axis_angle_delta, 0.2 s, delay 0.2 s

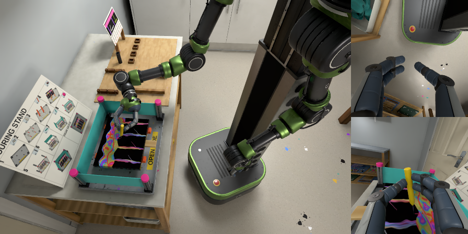R 603 -44 982, 54 84 -7, 82 -51 26, 7, tips 0 -12 145, 12 11 146, -12 12 146. L 147 223 672, 4 0 -100, -100 0 -4, 20, tips 0 19 145, 12 -18 146, -12 -18 146. Base. Camera 565 503 1748, -20 -54 -82, -93 37 -2

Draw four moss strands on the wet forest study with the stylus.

right position: -2.4 1.2 0.1; rotation: 0.92 0.01 0.39 0.1; gripper: 0.0; thumb: 0.0 2.8 -1.5; index: 0.0 -2.7 -1.5; middle: 0.0 -2.6 -1.4
left position: 0.0 0.0 0.0; gripper: 2.0; thumb: 0.0 0.0 0.1; index: 0.0 0.0 0.1; middle: 0.0 0.0 0.1
base: 0.0 0.0 0.0
